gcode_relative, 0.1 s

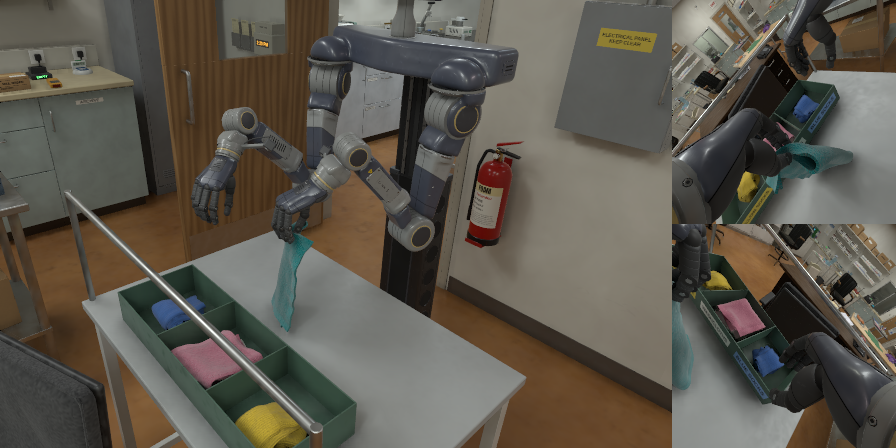R 517 -121 243, 8 3 -100, 91 41 9, 43, tips 15 18 124, 21 76 125, 4 76 125, -12 76 121, -27 78 109. L 449 64 245, 9 -5 -100, -89 45 -10, 3, tips 12 -38 124, 21 -56 126, 4 -57 125, -13 -51 121, -27 -52 110. Base. Camera 1071 847 794, -62 -63 -46, -73 69 4

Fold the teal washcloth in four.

T1 G91 G1 X0.0 Y0.0 Z0.0 A0.0 B0.0 C0.0 S43.1
T2 G91 G1 X6.0 Y4.0 Z6.9 A0.3 B0.0 C3.5 S0.0
